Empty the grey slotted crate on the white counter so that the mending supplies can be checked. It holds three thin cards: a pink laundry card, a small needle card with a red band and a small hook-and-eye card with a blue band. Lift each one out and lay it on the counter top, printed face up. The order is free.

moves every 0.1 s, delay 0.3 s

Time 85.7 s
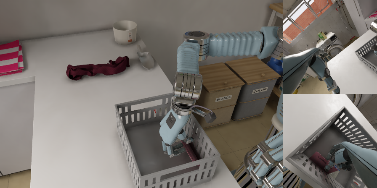C540 R536657375569566529437575480024t516569627i526609627m507609627r491563572l480561563e549605442 L563587309500600500595500530108t516477626i525345627m506345627r489344622l472344603e652577279

R501501501501501495500
R501502500501501497500
R502502500501500498500
R502502501
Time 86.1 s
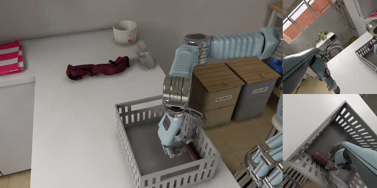C540 R537657375576558529444581485024t516569627i526609627m507609627r491563572l480561563e549606439 L563587309500600500595500530108t516477626i525345627m506345627r489344622l472344603e652577279

R503505502499501503500
R503507502498502507500
R502507501496501509500
R499506500494501509500
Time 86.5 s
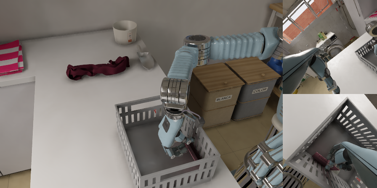C540 R538659375577558528444582486024t516569627i526609627m507609627r491563572l480561563e549607439 L563588309500600500595500530108t516477626i525345627m506345627r489344622l472344603e652577279

R498506500493501509500
R498506501494501509500
R499504501496501506500
Re500497504
